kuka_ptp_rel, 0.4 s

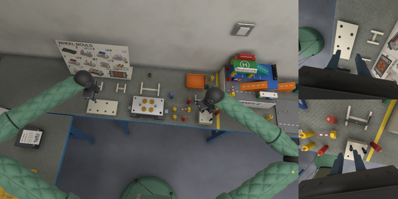R joints 88 65 -77 121 95 -100 -143, 642 -328 126, 0 0 -100, 34 -94 0, 28. L joints 128 54 -123 112 -71 82 134, 709 308 171, 0 0 -100, 99 -10 0, 42. Torso joints 502. Base. Camera 280 -7 1248, 35 0 -94, 0 -100 0

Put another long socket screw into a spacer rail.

R: PTP_REL {A1 -1.07, A2 1.05, A3 -0.28, A4 0.15, A5 -1.19, A6 1.19, A7 -3.74}
L: PTP_REL {A1 -0.10, A2 -0.01, A3 -0.05, A4 0.00, A5 -0.08, A6 -0.11, A7 0.01}
SET_torso({t1 1.4})
